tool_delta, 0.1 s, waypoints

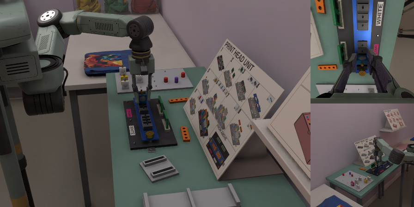R -52 564 1121, 0 100 0, -99 0 -15, 29. Base. Camera 644, -1 47 88, 100 1 0

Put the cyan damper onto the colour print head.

R500500505500501499491 B499500500
